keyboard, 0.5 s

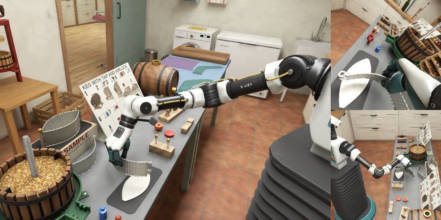R -123 602 679, 3 100 -2, -55 0 -84, 0, tips 15 40 124, 24 53 125, 6 53 125, -10 41 57, -22 41 52. Base. Camera 683, 4 48 88, 100 -8 0

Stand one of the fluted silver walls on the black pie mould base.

> d6 r2 s5 i1 e26 ring -1 1 -1 little 0 1 -1
